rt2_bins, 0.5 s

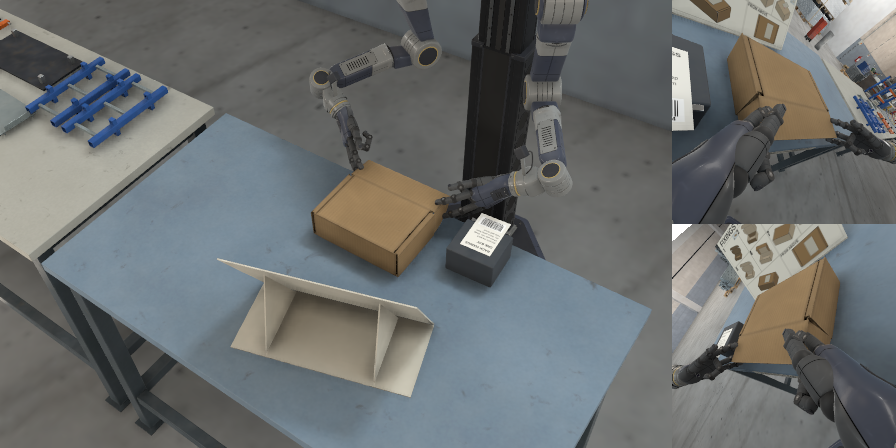R 331 -121 942, -32 91 -26, 92 23 -32, 0, tips 56 103 74, 32 143 97, 6 36 72, -17 146 96, -39 121 88. L 332 124 940, -32 -91 -26, -92 24 31, 0, tips 57 -103 74, 33 -143 96, 6 -36 73, -18 -146 96, -40 -123 86. Base. Camera 1564 763 2284, -51 -44 -74, -59 80 -7

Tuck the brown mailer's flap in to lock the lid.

0 128 139 127 128 128 128 255 128 128 128 128 127 129 128 128 128 130 127 129 128 128 128 128 118 127 128 128 128 255 128 128 128 127 129 129 128 128 128 129 128 128 128 128 128 128 128 128
